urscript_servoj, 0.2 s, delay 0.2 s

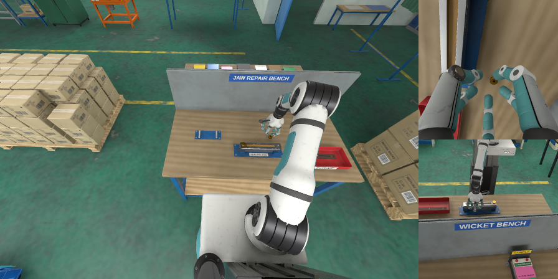R joints 19 55 81 0 44 22, 647 -205 128, 0 1 -100, 75 -66 -1, 42, tips 0 -29 147, 27 -9 146, 17 23 146, -17 24 147, -28 -9 146. Torso joints 869. Base. Camera 15 187 944, 56 1 -83, 3 -100 0
servoj([0.3395, 0.9677, 1.4067, 0.0085, 0.7719, 0.3762])
rq_move(188)
set_thumb([0.000, -0.029, 0.147])
set_index([0.027, -0.009, 0.146])
set_middle([0.017, 0.023, 0.146])
set_ring([-0.017, 0.024, 0.147])
set_little([-0.028, -0.009, 0.146])
set_torso([0.869])
set_base([0.000, 0.000, 0.0000])

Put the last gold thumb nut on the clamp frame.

servoj([0.3997, 1.1200, 1.1798, 0.0012, 0.8419, -0.2458])
set_thumb([0.000, -0.028, 0.146])
set_index([0.028, -0.010, 0.146])
set_ring([-0.017, 0.023, 0.147])
set_little([-0.027, -0.009, 0.146])
set_base([0.000, 0.000, 0.0001])
